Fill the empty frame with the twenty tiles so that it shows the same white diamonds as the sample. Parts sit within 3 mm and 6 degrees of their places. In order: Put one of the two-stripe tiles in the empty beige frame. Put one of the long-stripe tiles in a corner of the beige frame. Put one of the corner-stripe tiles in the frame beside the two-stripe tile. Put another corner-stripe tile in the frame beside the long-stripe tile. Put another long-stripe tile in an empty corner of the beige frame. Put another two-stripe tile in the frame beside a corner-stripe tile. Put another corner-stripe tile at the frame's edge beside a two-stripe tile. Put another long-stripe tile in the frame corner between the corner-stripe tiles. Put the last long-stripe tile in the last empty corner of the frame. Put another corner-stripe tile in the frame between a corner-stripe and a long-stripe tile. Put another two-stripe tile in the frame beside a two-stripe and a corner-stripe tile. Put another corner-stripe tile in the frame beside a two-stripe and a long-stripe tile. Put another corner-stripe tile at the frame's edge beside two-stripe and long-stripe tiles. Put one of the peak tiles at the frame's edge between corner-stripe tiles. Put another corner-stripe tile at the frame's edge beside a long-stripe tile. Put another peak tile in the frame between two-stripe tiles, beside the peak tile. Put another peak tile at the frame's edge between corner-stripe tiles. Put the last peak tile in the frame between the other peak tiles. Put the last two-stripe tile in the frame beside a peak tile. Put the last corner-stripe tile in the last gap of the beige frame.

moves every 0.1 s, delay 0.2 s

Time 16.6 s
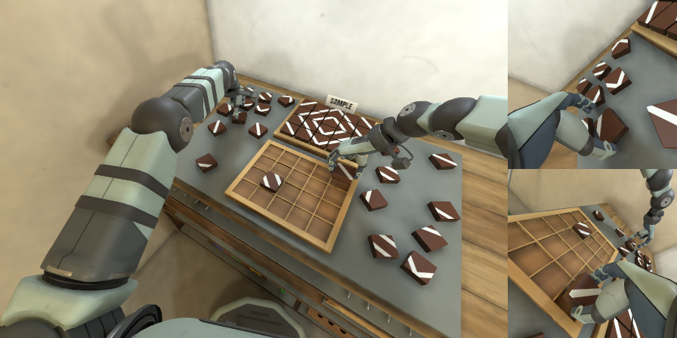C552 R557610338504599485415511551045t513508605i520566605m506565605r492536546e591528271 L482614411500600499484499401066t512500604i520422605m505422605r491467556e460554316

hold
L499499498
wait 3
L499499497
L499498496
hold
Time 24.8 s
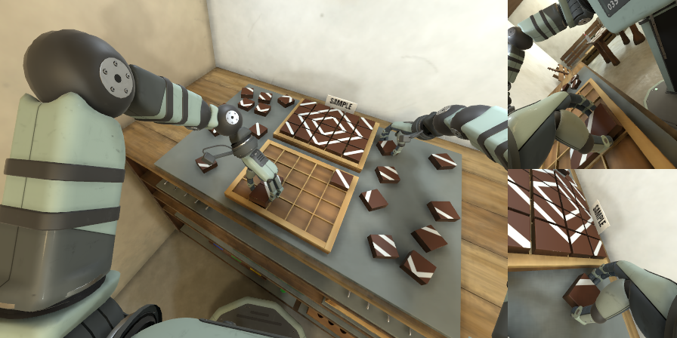C552 R606619372500600500493500600050t513508605i520572606m505570605r492534555e594548281 L501615324504598483416513553045t513489605i520432605m505432605r491464547e450528305

Ri500496500m500501500 L499502500505501501500
Rt500501500i500501500m500499500 L500503497510500502500
Rt501508500i500498500m500496499 L500504496511500502500
Rt501515499i500495500m500493499r500500497 L499503497509500502500
Rt501517498i499492499m500492498 L499502498505500501500
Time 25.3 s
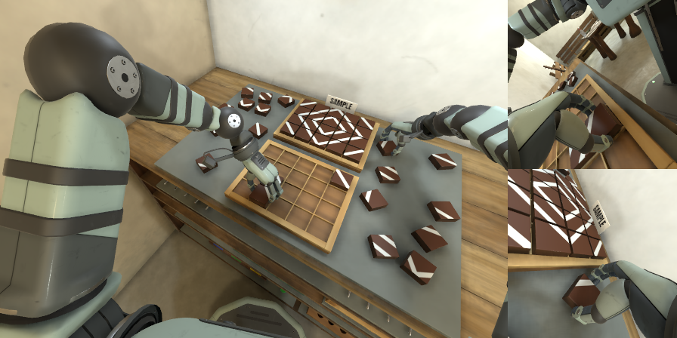C552 R606619372500600500493500600049t512508605i520569606m505569605r492534555e594548281 L501616325502600492416506554045t513489605i520432605m505432605r491464547e454526303

Rm500492498
Rt501516498i499491499m500490498r500500498
Rr500500498
Rr500500498 Lt500487498i500506499m500506499
R499495499 Lt500496500i500502500m500502500
R498490499r500501498 L498500500501500499500t500501500i500499500m500499500
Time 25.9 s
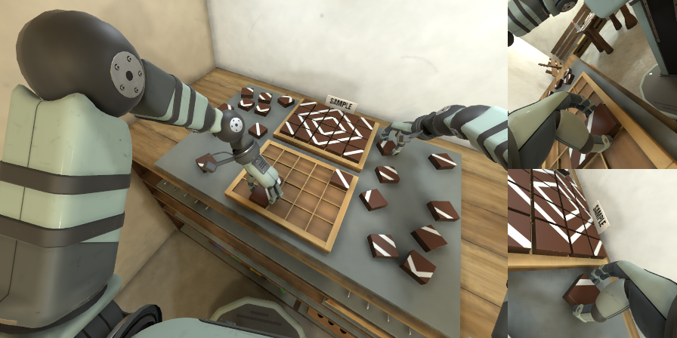C552 R606619372500600500493500600045t513510605i520568605m506568605r492534551e594548282 L501617325501600499416502554045t513489605i520432605m505432605r491464547e457523300

R495484498500498500500
R491480496500496499500 L499499499t500501500i500499500
R480479491498492499500i500492499m499492498r500501498 L499498499t500501500m500499500
R468480486497487499500 L499497499t500503500i500497500m500497500
R456485481496481498500e496483493 L499493499t500507500i500494500m500493500r500501502
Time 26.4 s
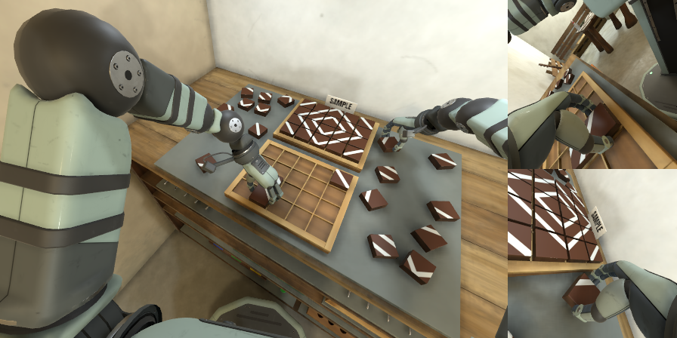C552 R604614372500600500490500600045t513510605i520568605m506568605r492535549e594545280 L501617325502600500416502554049t513491605i520430605m506430605r491464547e457522299

R448492477495477498500e494485495 L499489500500499500500t499508500i500493500m500493500r500501504
R445497475494475499500 L499485504500497500500r500501504
R444498475494475500500 L498484510500494500500r500501505
R444499476493476501500 L498486521500487500500r500501504
R444499476493476501500 L498489531499480500500r500501504
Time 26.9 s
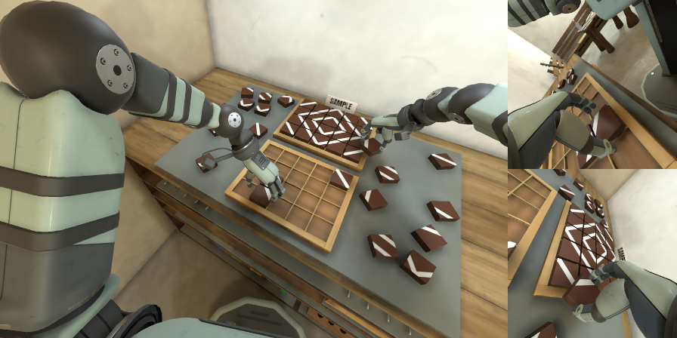C552 R581608362505600492456509589045t513510605i520568605m505568605r492536547e591534276 L501613326502600499415502553064t513499605i520422605m506422605r491465550e456520298

R449499478494478501500 L498493542500475500500
R455499480494480501500 L498497550500471500500
R464499484495484501500 L498499552500468500500
R474499488497489501500 L498499552500468501500
R483499492498493501500 L499499551501469501500
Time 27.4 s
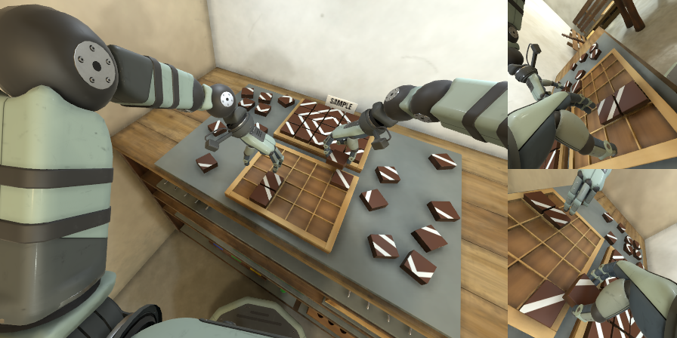C552 R554608349509598483423517562045t513510605i520568605m505568605r492536547e583529278 L501608345501600499401501517066t512500605i520422605m506422605r491466555e450523301

R491499495498496501500 L499499551501468500500
R496500497 L499499552501468500500
L499500551501469500500
R500499499 L499504546501472500500
L499508540501475500500
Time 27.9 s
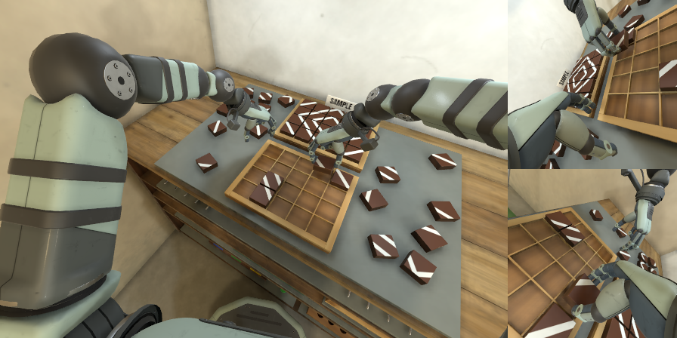C552 R545608346510598480416519550045t513510605i520568605m505568605r492536547e580529280 L500608373501600499409500458066t512500605i520422605m506422605r491466555e451530307

L499514529501481501500
L500517518501488501500
L500513508501494500500
L499508502
L499504499
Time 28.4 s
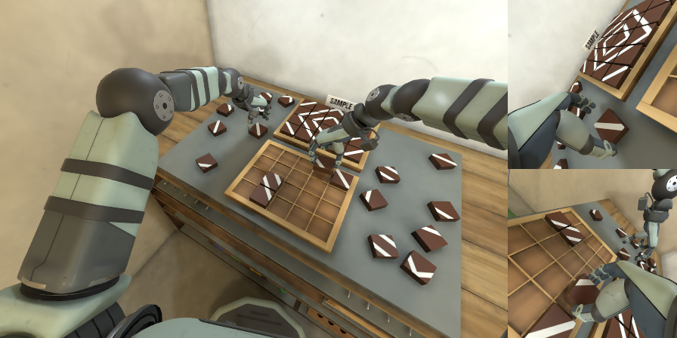C552 R545608345510598480416519551045t513510605i520568605m505568605r492536547e579529280 L499614393500600500433500425066t512500605i520422605m506422605r491466555e457541312

hold
hold
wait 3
R500500499 L500498498
hold
hold
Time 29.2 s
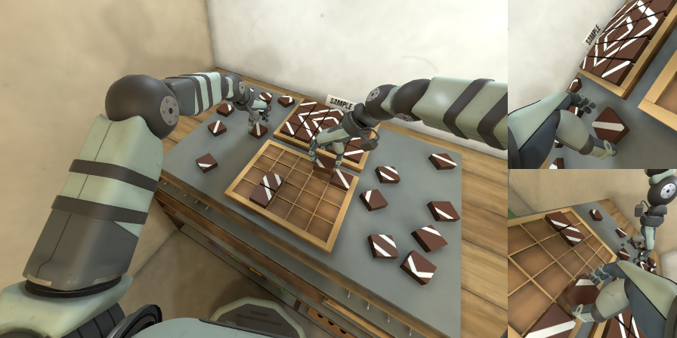C552 R545608346510598480416519551045t513510605i520568605m505568605r492536547e580529280 L499616394500600500435500424066t512500605i520422605m506422605r491466555e458543313

hold
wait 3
R500503498499500498500 L499506498t500497500i500504500m500504500
R500507498498499497500 L499511498499501500500t500496500i500506500m500505500
R500509498 L499512499t500496500i500506500m500505500
R500509498 L499509499500500500500t500496500i500506500m500505500
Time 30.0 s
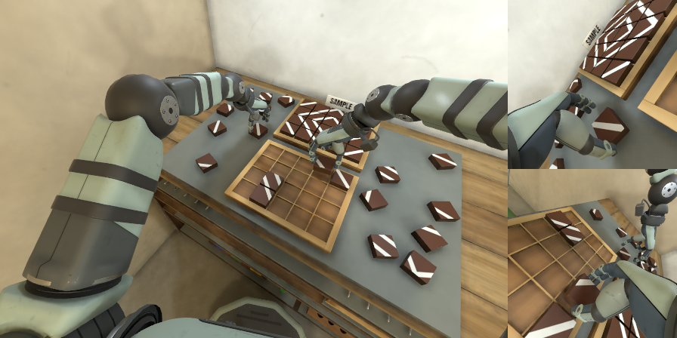C552 R546608345511597480416520550045t513510605i520568605m505568605r492536547e579529280 L499617394500600500435501424064t512499605i520423605m506423605r491466555e458543313

R500508498 L500505498t500496500i500506500m500505500
R499505499 Lt500496500i500505500m500505500
R499503501 Lt500496500i500505500m500505500
R498501503 L499499499t500499500i500502500m500505500
R498501501503500498500t501517497i499492499m500492499 Lt500501500i499500500m500502500
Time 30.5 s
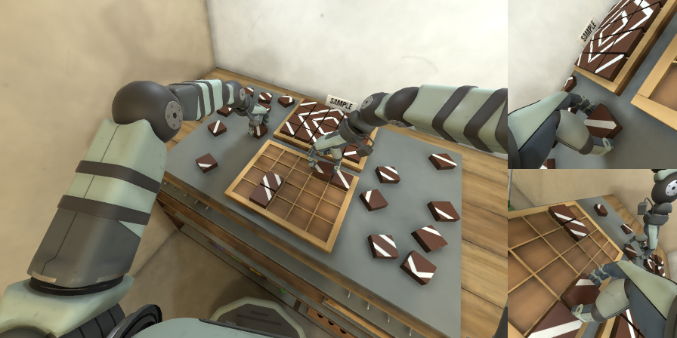C552 R546613345512597479416522550045t513510605i520568605m505568605r492536547e578531282 L499621394500600500434500425050t513494605i520432605m506431605r491466555e458546314

R498502498506500496500 Lt500494500i499502500
R498502497507499496500 Lt501486499i499506499m500504499r500500498
R499501498506499497500 Lt501482498i500508499m500506498
R499501498503500498500 Lm500507498r500500497
Lt501483498i499509499m499509498
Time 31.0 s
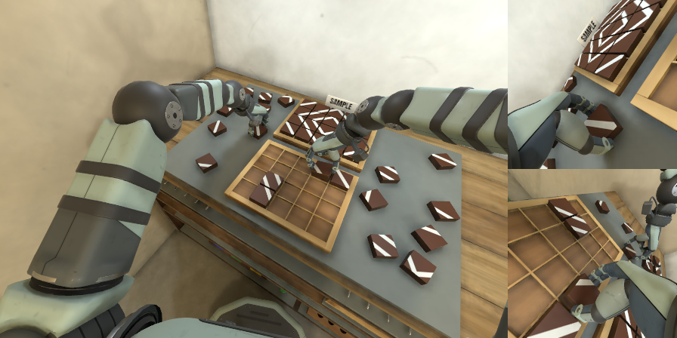C552 R545614346517598486416522550045t513510604i520567605m505567605r492536547e577528281 L499621394500600500434500425046t513492605i520434605m506433605r491466554e458546314

Lr500500498
Lr500500498
Rt500513498i499495499m500495499 L499498499
Rt500504500i500498500m500498500 L499494499r500500498
Rt500499500i500501500m500501500 L500490498
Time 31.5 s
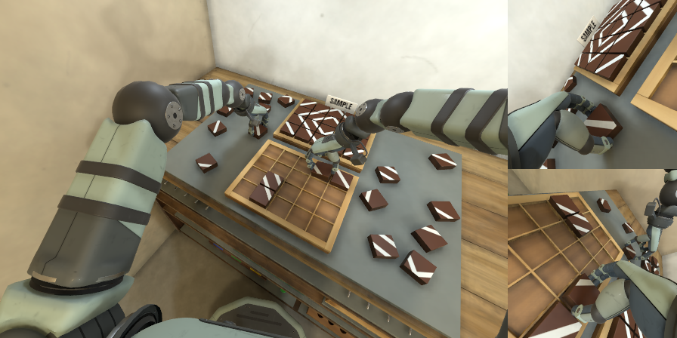C552 R545615346518598488417522551045t513510604i520567605m505567605r492536547e577528281 L499621394500600500434500425045t513492605i519434605m505434605r491466551e458546314

L501484495500501500500r500499498
Ri500501500m500501500 L503479491500503500500
R500498499t500499500i500501500m500501500 L507476481499508500500
R500496499t500498500i500503500m500503500 L512476468498514500500t500483498m500508499r500499499
R500492499t500494500i500506500m500507500r500499502 L517483454498520499500
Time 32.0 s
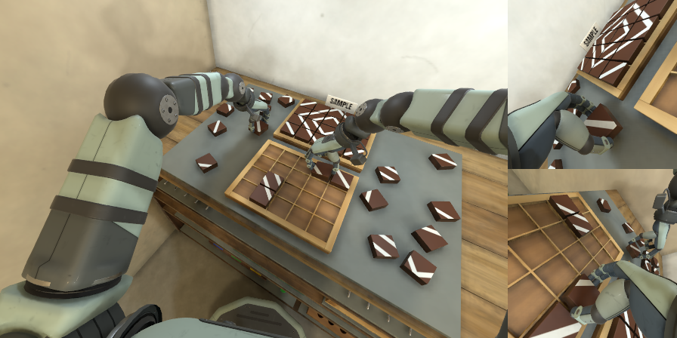C552 R545615345518598488417522551049t513507604i520569605m505569605r492536547e577528280 L500614391500600499432500427045t513492605i519434605m505434605r491465548e457539311

R500489499t500493500i500508500m500509500r500499504 L521491444498525499500
R506488499500498501500t500495500r500499504 L523497440497526498500
R514489499500496502500r500499505 L524499440497527498500
R526491499500493504500m500501500r500499504 L524500440497527498500
R536493499501489505500r500499504 L524500440497527498500
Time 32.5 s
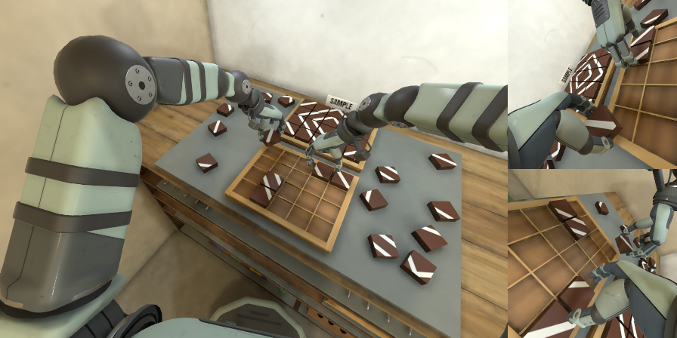C552 R546611346518598488416522550064t513501605i520577605m505577605r492535550e578527279 L510608368501600496410499456045t512491604i519434605m505434605r491464548e457528305

R546497498502486506500r500500502 L524500440497526497500
R553499498502484507500 L524499440497526497500
R556499498502483507500 L524499440497526497500
R556500498503483507500 L523500440497526496500
R551503497503485506500 L521500445498524496500
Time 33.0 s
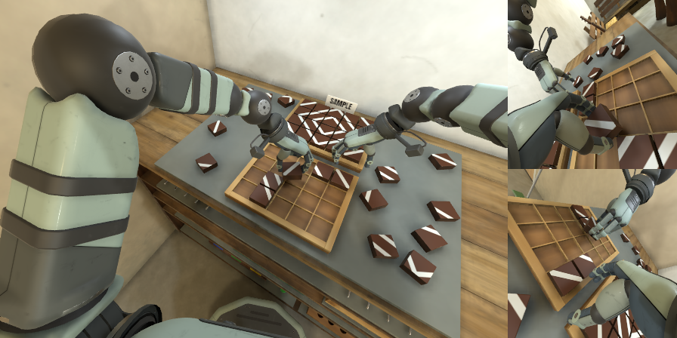C552 R567608346510599493406512531066t513500604i520577605m505578605r492534555e588531276 L523608336502600490400503505045t512491604i519434605m505434605r491464548e461523299

R544506497502487505500 L518500451498522496500
R532509498502490503500 L513501461498517497500
R520512499502493502500 L509502472499512498500
R508510499 L505502482499507498500
R502507499500499500500 L502502490499504499500
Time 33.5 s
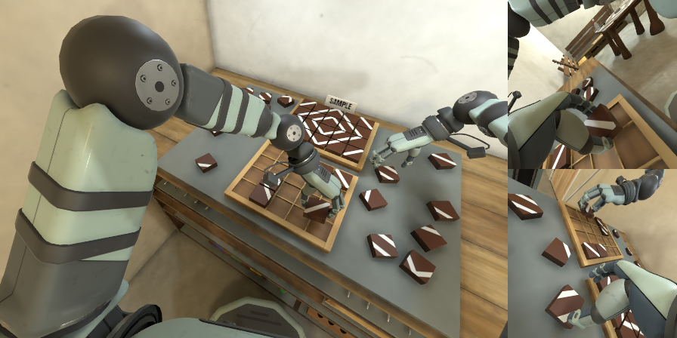C552 R592611345501600499400501505066t513500604i520577605m505578605r492534555e596546279 L534608308503599486411510545045t512491604i519434605m505434605r491464548e468522295

L500500495
hold
hold
hold
L499500500
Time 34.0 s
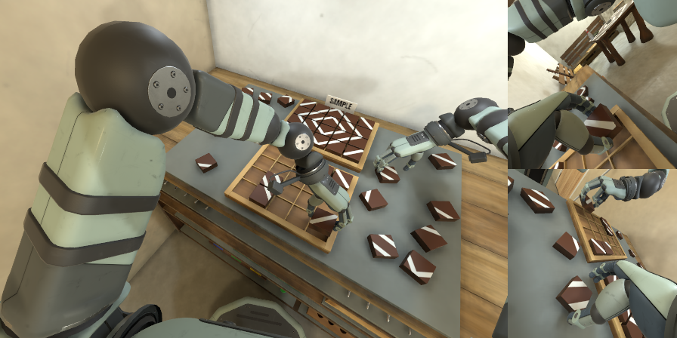C552 R595614345500600500400500502066t513500604i520577605m505578605r492534555e597550280 L536609303504599484415511551045t512491604i519434605m505434605r491464548e471523295

hold
R498499498
hold
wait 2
R498499499
hold
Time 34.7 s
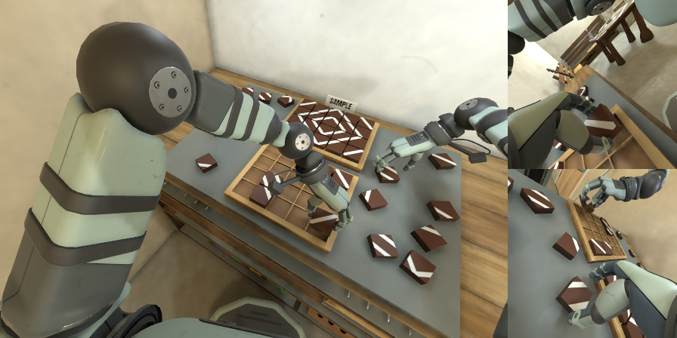C552 R595614345500600500400500502066t513500604i520577605m505578605r492534555e597549280 L536609303504599484415511551045t512491604i519434605m505434605r491464548e471523295

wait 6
L498499499
hold
hold
hold
R499504498t500504500i500496500m500497500 L499504499501500500500
R499510497500501500500t500505500i500494500m500495500 L499509499
R499511498t500505500 L500511498
R499508499t499505500i500495500m500495500 L500510498
R499504499t499505500i500495500m500495500 L499508498e500507506
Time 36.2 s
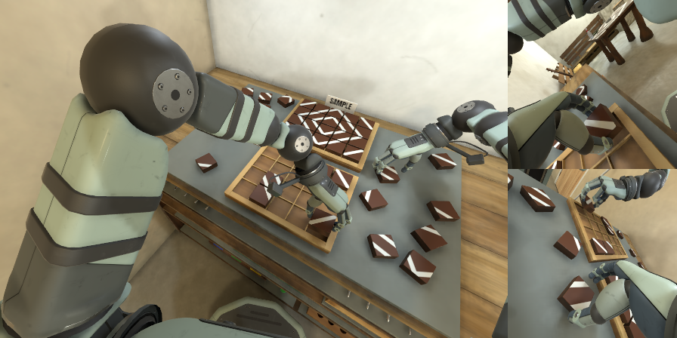C552 R595616345500600500400500503060t513503604i520574605m505576605r492534555e597550280 L536611303503599485415511551045t512491604i519434605m505434605r491464548e471524295

Rt500505500i500495500m500495500 L498506500e496506507
Rt500505500i500495500m500495500 L498503502e495505507
Rt500499500i501500500m500495500 L498502502501500500500e496504505
Rt500501500m500499500 L499502500506500501500e502497496
Rt501508500i500497500m500498499 L499504498510500503500i500510499m500509497r500499499
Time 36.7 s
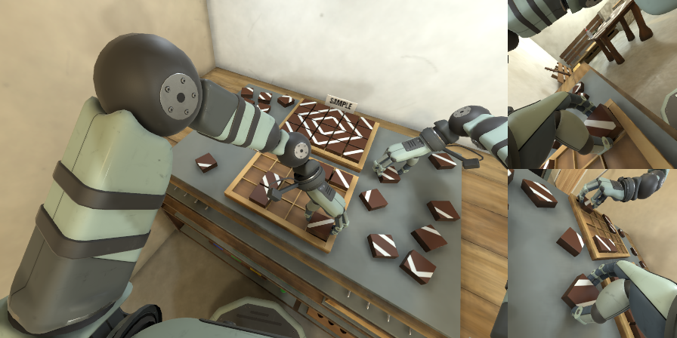C552 R595619345500600500400500503048t512508604i520568605m505568606r492534555e597552280 L536615303504599485415511551045t512491604i519434605m505434606r491464548e471526298

Rt501515499i499493500m500496499r500500498 L499504497511500503500e506491488
Rt501518498i499492499m500493498 L498503498509500502500e503493492
Rt501516498i499492499m500492498r500500497 L498501499505500501500
Rt501516498i499490499m500491498
Ri499491499r500500498
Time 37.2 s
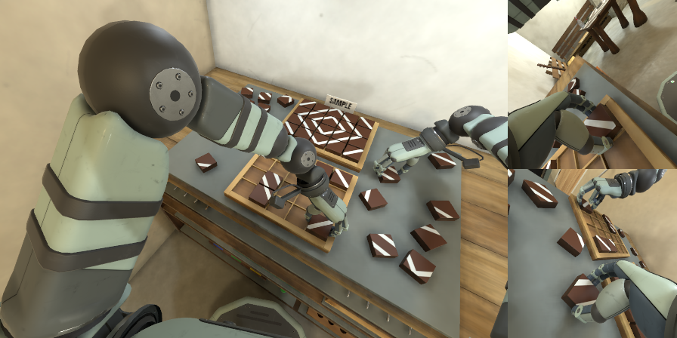C552 R595619345500600500400500503046t513510605i520568605m505568605r492534554e597552281 L536617303500600499415500552045t512491604i520434605m505433605r491464547e472522293

Rr500500498
Lt500488499i499508499m500507498
R498494499t500517498r500500498 L497500500501500500500t500496500i500503500m500502500
R498489499 Lt500501500i500499500m500499500e495502504
R495484498500501499500r500501498
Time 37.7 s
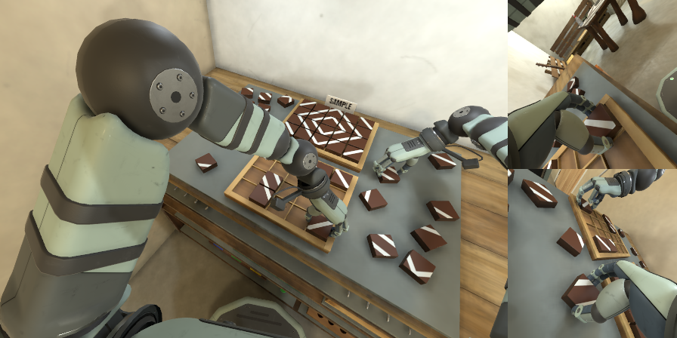C552 R595619345500600500400500503045t513510605i520567605m505567605r492534550e597552281 L536617303500600501415499552046t512491604i520433605m505433605r491463547e473522292

R489481497499503499500 L498499499t500501500e495503506
R476479495498506499500 L498498499t500501500i500499500m500500499
R463481492497509499500t501517498r500501499 L498497499t500503500i500498500m500498500
R450486489496513499500 L498493499t500506500i500493500m500493500r500501502
R440493487496515498500e494475487 L498488500t500508500i500489500m500489500r500502505
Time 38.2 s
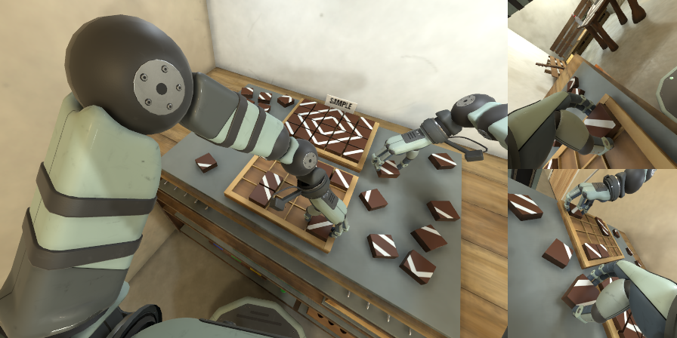C552 R588610344501600498400501510045t512510605i520567605m505567605r492535548e596544277 L535617303499600501415499552050t512493605i520430605m506430605r491463547e470522293

R436497487496516497500 L496485502500501499500t500505500i500493500m500493500r500502505
R437498487495517497500 L490484506i500498500r500501505
R441499488495516498500 L479485514500503500500m500501500r500501504
R447499489496513498500 L468487521500504500500
R458499491498510498500 L458492528500506500500r500500502
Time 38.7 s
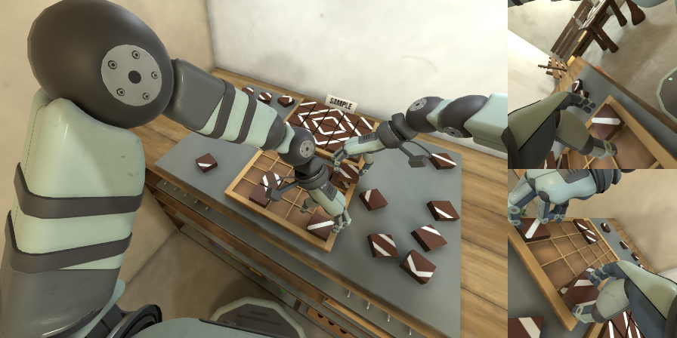C552 R556607337503599489408507538045t512510605i520567605m505567605r492536548e592530271 L533610305500600501415499553067t512500605i520421606m506421605r491466553e467519293

R469499493498508498500 L451497532500507500500
R480499496499505499500 L448500534500507500500
R489499498499503500500 L448500535500507501500
R495499498500501500500 L449500535500507501500
L449500534500508500500
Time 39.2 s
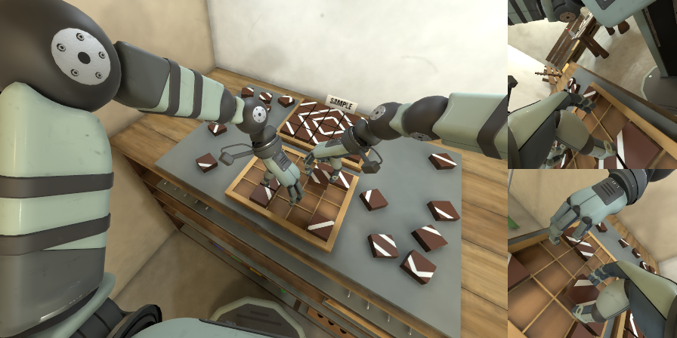C552 R539607334504599484415512551045t512510605i520567605m505567605r492536548e586525272 L509608322501600501422500563066t512500605i520422606m506422605r491466555e454519297

L448499534499508500500
L448499534499507501500
L448500535500507501500
L449500534500507500500
L454504530500506500500
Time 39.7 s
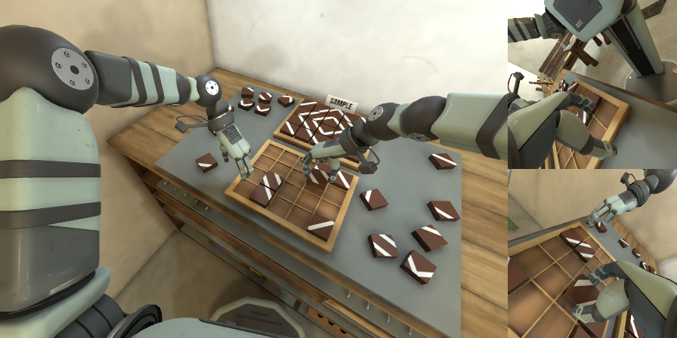C552 R539607333504599484415512552045t512510605i520567605m505567605r492536548e586525272 L481608341500600500432500573066t512500605i520422606m506422605r491466555e441527305

L460508526500505500500
R500499499 L472513518500504501500
L483516511500503501500
Rt502517498i500491499m499492499r500501499 L492513504
L498509500
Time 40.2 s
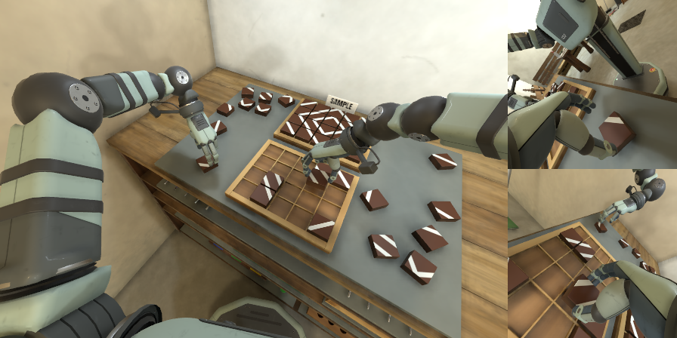C552 R539607333504599484415512551045t512510605i520567605m505567605r492536548e586525272 L460612355500600500440500580066t512500605i520422606m506422605r491466555e430542312

L500504499501500500500
hold
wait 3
L501499498
R501500499 L502499498
R502500499
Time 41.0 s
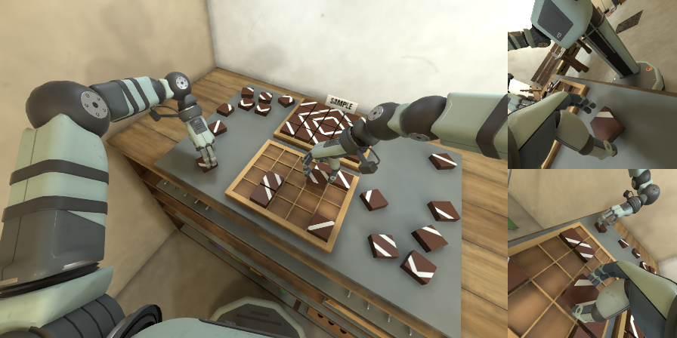C552 R539607333504599484415512551045t513509605i521567605m505567605r492537547e586525272 L458616356500600500440500580066t512500605i520422606m506422605r491466555e430546314

hold
hold
hold
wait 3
R500504499499501501500 L501505497t500497500i500502500m500504500
R499509500499502502500 L502510496500501500500t500495500i500504500m500505500
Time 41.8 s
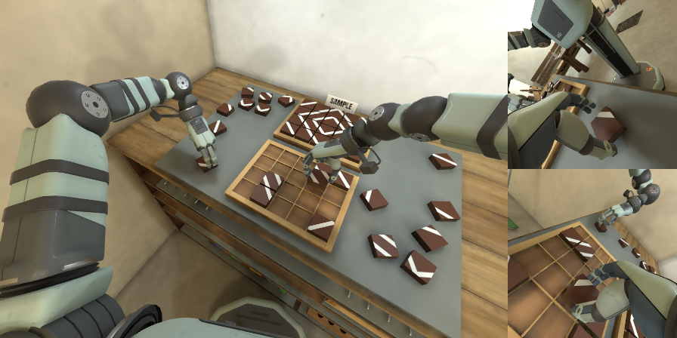C552 R539607334504599484415512551045t513509605i521567605m505567605r492537547e586525272 L459616356500600500440500580066t512500605i520422606m506422605r491466555e430546314

R500511500 L502511497m500505500
R501510499 L500509499t500496500i500504500m500505500
R500508498 L499505498t500496500i500504500m500505500
R499505499 L500501498t500496500i500504500m500505500
R499503501 Lt500496500i500504500m500505500
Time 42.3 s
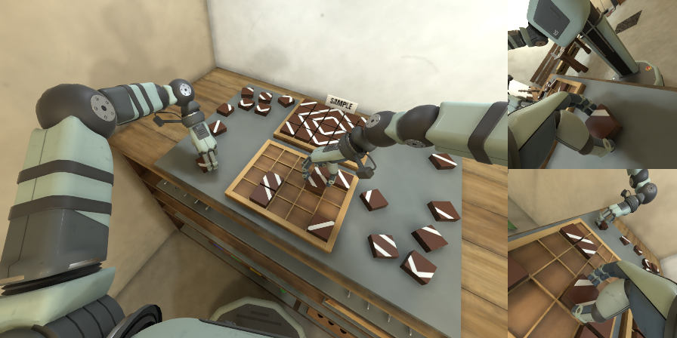C552 R539612334502599483416511553045t513509605i521567605m505567605r492537547e586527274 L459621356500600500441500581055t513495605i520427606m506429605r491466555e431547315

R500502502501500501500 Lt500496500i500504500m500505500
R500502500505500502500 Lt500501500i500505500m500499500
R500503497510500502500 Li500505500m500499500
R500503496511500502500 Lt500499500i499500500m500501500
R500503497509500502500e512506494 Lt500491499i499501499m500504499r500500499
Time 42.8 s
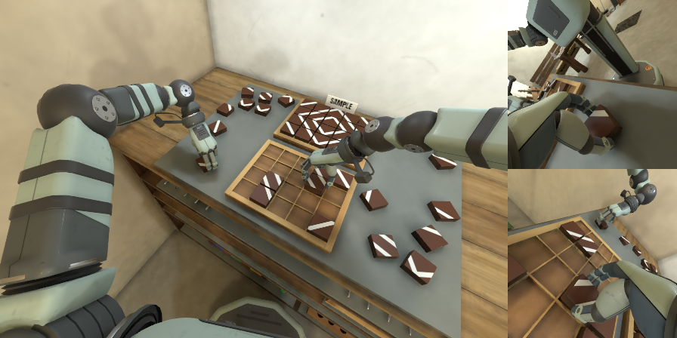C552 R539615334500600491416505553045t513509605i521566605m505567605r492537547e589529273 L459621356500600500441500581049t513494605i520433606m506432605r491466555e431548315

R500501498505500501500 Lt501485499i499504499m500507499r500500497
R500500499 Lt501483498i500508499m500508498
hold
Rt500518497i499492499 Lt501484498i500509499m499510498r500500498
Lr500500498
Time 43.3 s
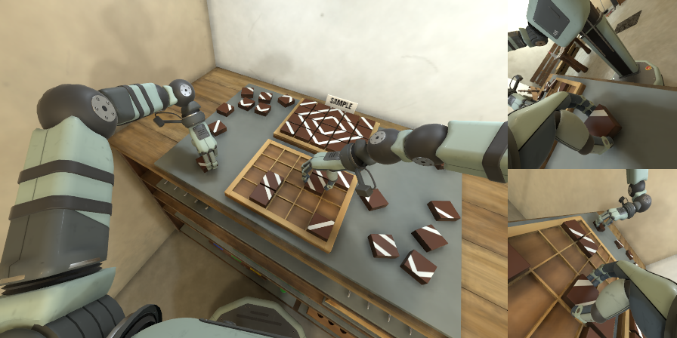C552 R539615334499600499415499553045t513509605i521566605m505567605r492537547e592530271 L459621356500600500441500581046t513491604i520433605m506433605r491466553e431548315

Lr500500498
Rt500509500i500496500m500497500 L500497499
R500500499500500501500t500500501i501500500m500499500 L500493499t500483498r500499498
Rt500499500i500501500m500501500 L501488498500498500500
R500500499499500500500 L503484497500495500500
R500499499t500500499i500501500m500501500 L507481496500490501500t501483498m500509498r500499498
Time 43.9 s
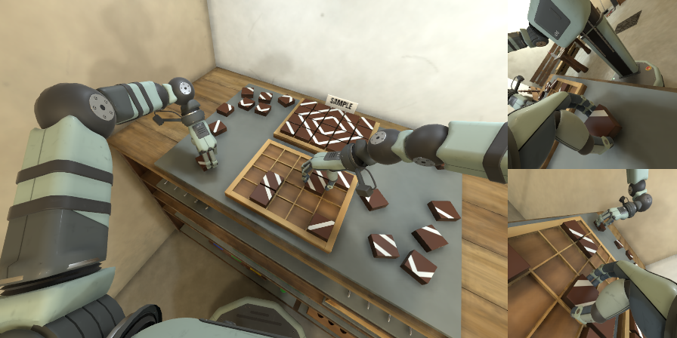C552 R539615334498600499415499553048t513507605i521567605m505567606r492537547e592530271 L459619356500600500441500581045t513491604i520433605m505434605r491465549e431547315

R500498499i500501500m500502500 L512480495500482502500
R500494499t500496500i500505500m500505500 L517483493500475502500
R500490499t500492500i500509500m500509500r500499504 L521486491500469502500
R503487500501502500500t500493500i499509500m500508500 L524490490501465503500
R509486501500506500500t500497500r500499504 L524494490501464504500e505470480
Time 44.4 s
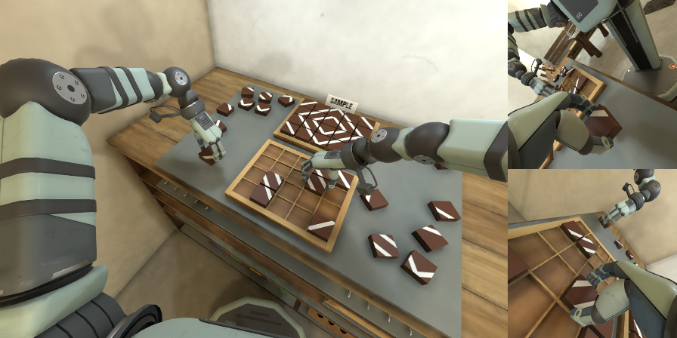C552 R539614334498600498415499553054t513504604i521571605m505571606r492537547e592529271 L466610354498600499418498558045t512491604i520433605m505434605r491464547e430536309

R518488502500513500500r500499504 L524497491501465503500
R528491505500520499500t500501500r500499504 L525498492502465503500
R538494509500526499500r500499504 L525499491503464503500
R547496511500532499500 L525499491503464504500
R551499511499535499500 L524499491504464504500
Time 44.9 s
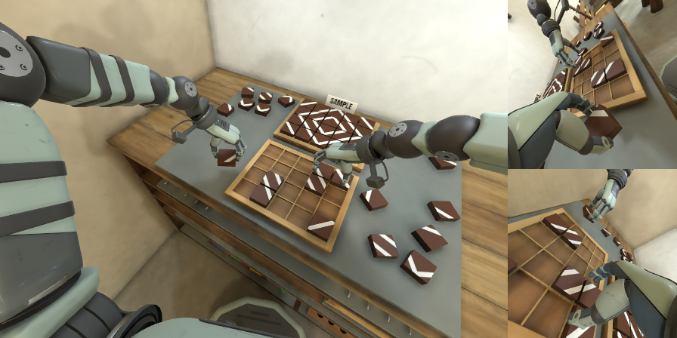C552 R551608337498600499434500575065t513500604i520578605m505578606r492534554e596526263 L480608349492600498401491487045t512491604i520433605m505434605r491464547e435518296

R552500511499536499500 L524499492504465503500
R552499512500536498500e503501497 L523500492504466503500
R551499512500536498500 L522501492504469503500
R551500511500536498500 L518501493504474502500
R551500511500536498500 L513501495503480502500
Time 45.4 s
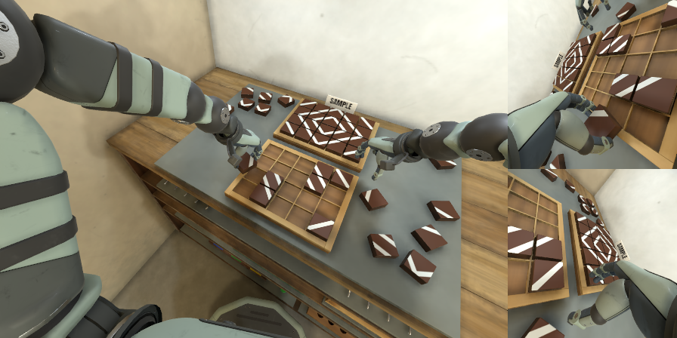C552 R576608343498600499489501599065t513500604i520578605m505578606r492534556e598526259 L492608345486599497426488434045t512491604i520433605m505434605r491464547e447511288

R550499512500536498500 L508501497502486501500
R550499512500536498500 L504501498501492500500
R550499512500536499500 L502501498500496500500
R550499511500536499500
R551499511500536498500
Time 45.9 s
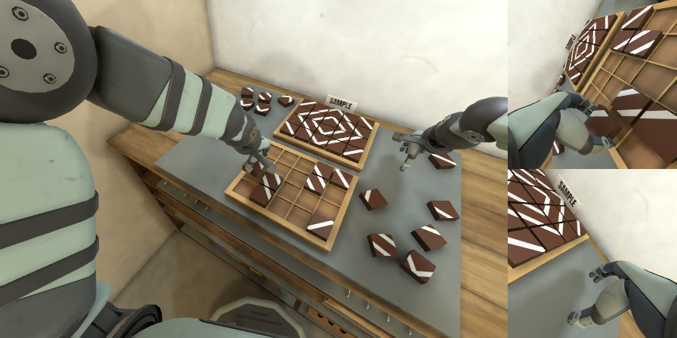C552 R605608350499600499554501584065t513500604i520578605m505578606r492534556e594527266 L497609343485599497448489416045t512491604i520433605m505434605r491464547e460509282

R551500511500536498500
R546501510501532499500
R537502508501527499500
R532503506500523498500e476548535
R526506506501518498500e480558530
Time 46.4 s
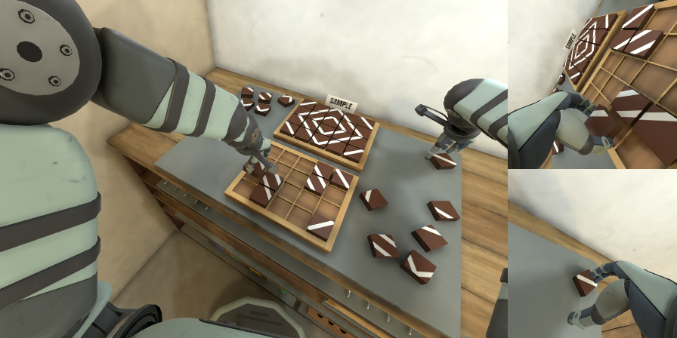C552 R632609355499600500594501534065t513500604i520578605m505578606r492534556e586539283 L497609343485599496448489415045t512491604i520433605m505434605r491464547e461510282

R519508506501514499500e491565519
R510510503501509500500e497551510
R502507501500504499500
R500503498
hold
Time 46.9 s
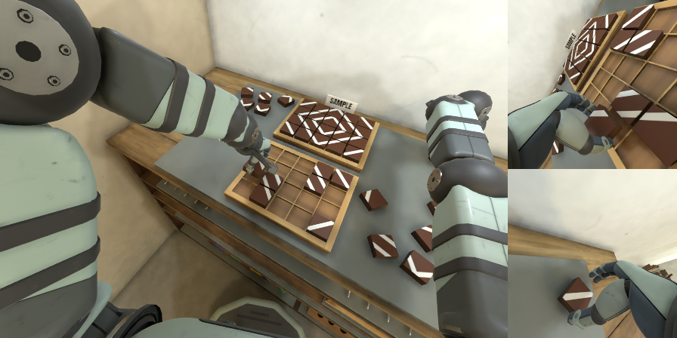C552 R642614359500600500600500508065t513500604i520578605m505578606r492534556e578567296 L497609343485599496448489415045t512491604i520433605m505434605r491464547e461510282

hold
hold
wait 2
R498498497
R497498496 L497500500
R497498496
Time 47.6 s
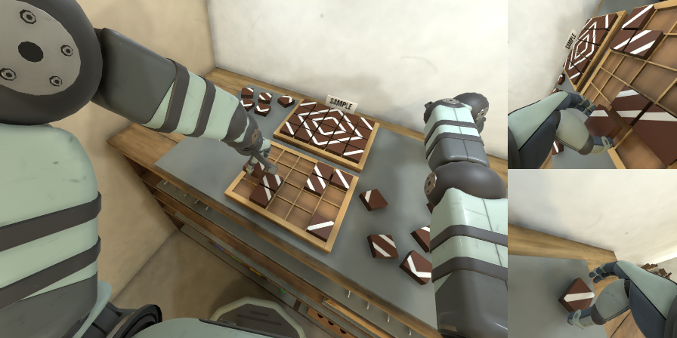C552 R643615359500600500600500507065t513500604i520578605m505578606r492534556e578569296 L497609343485599496448489415045t512491604i520433605m505434605r491464547e461510282

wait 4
L499499499
hold
hold
R498504496t500504500i500497500m500497500 L500504498500501501500
R497509495t500506500i500496500m500496500 L501509497
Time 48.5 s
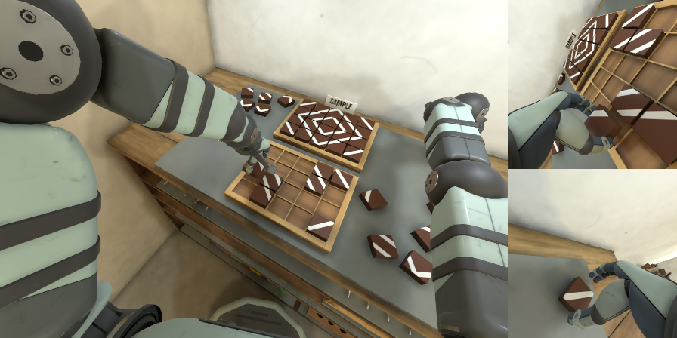C552 R643614358500600500600500507065t513500604i520578605m505578606r492534556e578568296 L497610343485599496448489415045t512491604i520433605m505434605r491464547e461510282

R498511496t500506500i500496500m500496500 L500511498500501501500
R499508498501500500500t500506500i500496500m500495500 L499510499
R498504498t500505500i500496500m500495500 L499508499
Rt500505500i500496500m500495500 L499506499
Rt500505500i500495500m500495499 L500503499
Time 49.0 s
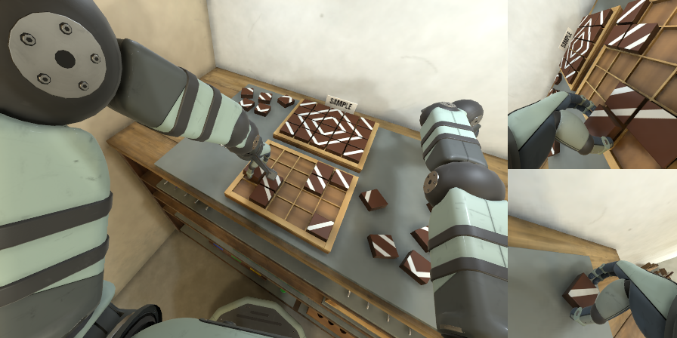C552 R642619358500600500600500507052t513508604i520573605m505572606r492534556e578569296 L497614343483598496447488416045t512491604i520433605m505434605r491464547e463512285

Rt499500500i500495500m500500499 L502501500501500499500
Rt500501500i501500500m500499500 L501502500502500494500
Rt500508500i500498500m500496500r500500499 L498503499502500490500
Rt501515499i499496500m500493499r500500497 L496503498502500489500
Rt501517498i499493499m500492498 L497503498502500491500
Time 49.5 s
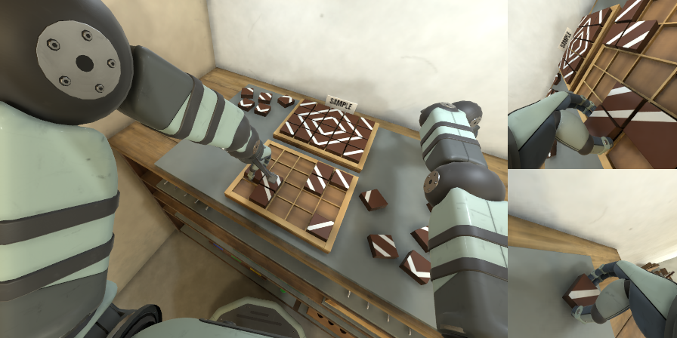C552 R642619358500600501600500507048t512509604i520569606m505570605r492534556e578569296 L498616343486599498447491416045t512491604i520434605m505434605r491464547e463513286

L498501498501500495500t503483498
Rt501516497i500492499m500491498r500500498
Rr500500498
Rr500500498
R499498497 Lt502487499i499506500m500507499
